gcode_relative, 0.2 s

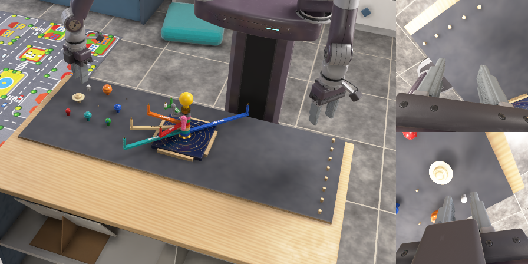R 355 -544 82, 0 1 -100, -41 -91 -1, 30. L 381 288 179, 0 0 -100, 76 -66 0, 54. Base. Camera 1635 268 1156, -72 -21 -67, -32 95 5

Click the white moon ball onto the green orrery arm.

T1 G91 G1 X-10.0 Y4.2 Z-12.2
